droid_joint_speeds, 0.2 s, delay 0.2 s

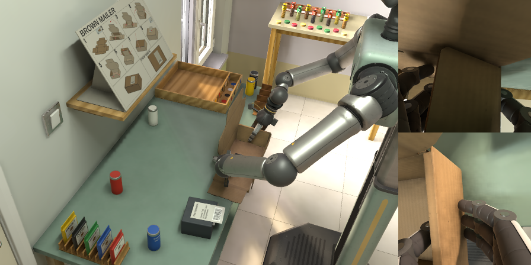R joints 18 40 -50 106 -49 -49 -159, 458 -129 825, 33 23 -92, -5 -97 -25, 19, tips 0 -34 144, 23 0 144, 0 2 145, -23 3 145. L joints 48 42 -90 78 -22 23 -52, 511 78 833, 11 -81 -57, 99 16 -3, 48, tips 0 40 144, 23 -49 145, 0 -26 146, -23 -26 146. Torso joints 863. Base. Camera 242 1343 2023, 24 -74 -63, -94 -34 4

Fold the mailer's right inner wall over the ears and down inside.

[-0.09, 0.09, 0.05, 0.00, 0.19, 0.27, -0.07, 1.00, 0.000, 0.000, 0.000, 0.000, 0.000, 0.000, 0.000, 0.000, 0.000, 0.000, -0.005, -0.002, 0.00, 0.00, 0.00, 0.00, 0.00, 0.00, 0.00, 0.74, 0.000, 0.000, 0.000, 0.000, 0.000, 0.000, 0.000, 0.000, 0.000, 0.000, 0.000, 0.000, 0.000, 0.000, 0.000, 0.00]
